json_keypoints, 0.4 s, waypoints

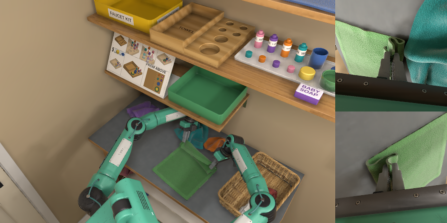R 642 -14 52, -39 31 -87, -86 23 46, 6. L 702 212 56, -49 -10 -86, 86 -22 -47, 5. Base. Camera -155 -385 1362, 54 45 -71, 61 -79 -4
{"right": {"points": [688.7, -51.1, 156.3, 653.2, -16.6, 46.2, 631.2, -10.8, 58.1]}, "left": {"points": [761.7, 223.8, 159.3, 713.3, 209.5, 49.7, 691.5, 215.2, 61.5]}, "base": [0.0, 0.0, 0.000]}

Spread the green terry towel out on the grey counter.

{"right": {"points": [704.3, -48.9, 178.5, 690.8, -20.9, 62.0, 668.0, -15.1, 68.5]}, "left": {"points": [776.2, 226.8, 181.6, 750.4, 205.8, 65.7, 727.2, 211.7, 72.4]}, "base": [0.0, 0.2, 0.000]}
